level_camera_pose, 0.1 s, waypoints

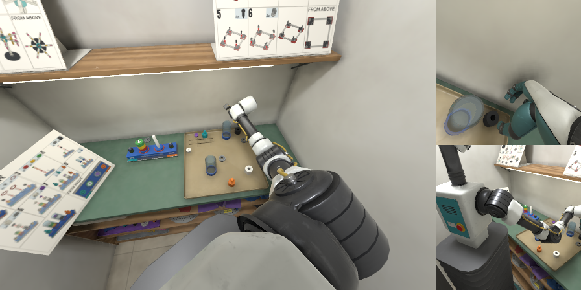R 129 601 706, -1 100 6, 2 -6 100, 50, tips 15 15 124, 24 80 126, 6 79 126, -10 40 66, -21 39 60. Base. Head -38 50. Camera 720, 0 77 64, 100 0 0
R532650427499600506502494600050t500500500i500500500m500500500r500500500l500500500 B500500500 E500500

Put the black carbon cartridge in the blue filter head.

R533659427500600500500500600050r500500499 B500499500 E501500
